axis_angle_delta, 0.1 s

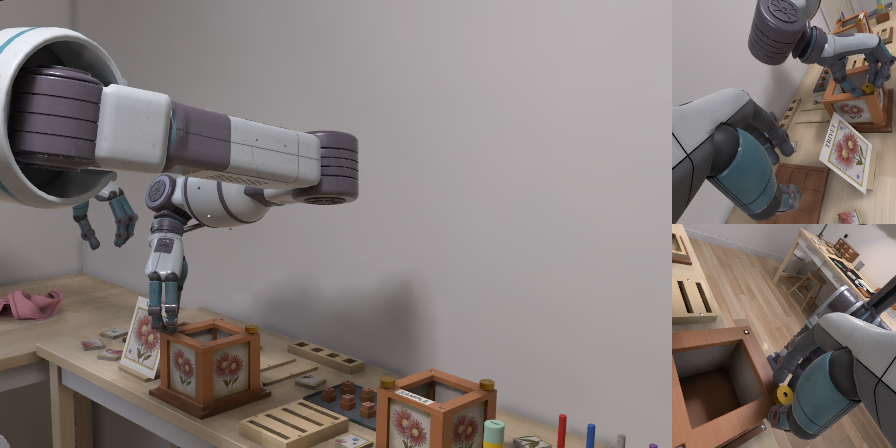R 460 -9 153, -2 -1 -100, -90 -43 2, 27, tips 21 35 153, 34 81 154, 9 82 154. L 569 254 266, 7 -15 -99, -41 89 -17, 36, tips 22 -30 153, 34 -87 155, 9 -86 154. Base. Camera -804 -1088 652, 86 48 -18, 49 -87 2

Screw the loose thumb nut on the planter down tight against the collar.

right position: 0.0 0.1 0.0; rotation: -0.95 -0.20 -0.22 0.2; gripper: 2.4; thumb: 0.0 0.3 0.0; index: -0.1 -0.1 0.0; middle: 0.0 -0.2 0.0
left position: 0.0 0.1 0.0; gripper: 3.6; thumb: 0.0 0.0 0.0; index: 0.0 0.1 0.0; middle: 0.0 0.0 0.0
base: 0.0 0.0 0.0
